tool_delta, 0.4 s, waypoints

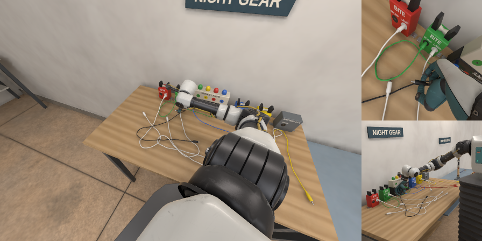R -1 581 568, -24 94 -25, 19 30 93, 2, tips 18 34 106, 19 57 108, 7 45 62, -10 43 56, -22 42 51. Base. Head -51 49. Camera 627, 1 76 65, 100 -1 0

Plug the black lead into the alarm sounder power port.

R495509489475529546498t500503498i500495498m500500500r500500499l500500500 B500500500
